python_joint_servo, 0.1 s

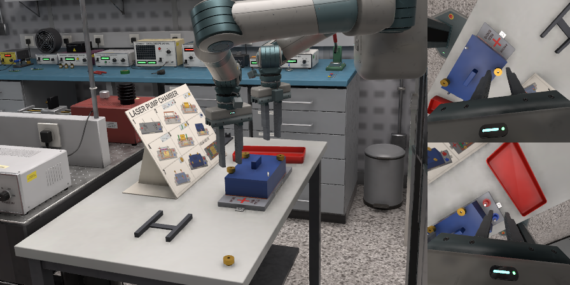R joints 57 34 -83 134 -118 99 145, 386 -118 121, 0 0 -100, -76 -65 0, 33. L joints 91 27 -120 116 -104 63 -143, 495 112 111, 1 -1 -100, 82 57 1, 42. Torso joints 876. Base. Camera 282 1595 633, 17 -94 -29, -99 -16 -5
right.servo_j([0.998, 0.597, -1.455, 2.334, -2.064, 1.735, 2.535])
right.gripper.move(0.033)
left.servo_j([1.588, 0.477, -2.102, 2.022, -1.818, 1.092, -2.504])
left.gripper.move(0.042)
torso.move(0.876)
base.move(0.000, 0.000, 0.000)

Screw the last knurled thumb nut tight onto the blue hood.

right.servo_j([0.998, 0.596, -1.454, 2.334, -2.063, 1.737, 2.536])
left.servo_j([1.607, 0.553, -2.097, 2.074, -1.818, 1.112, -2.230])
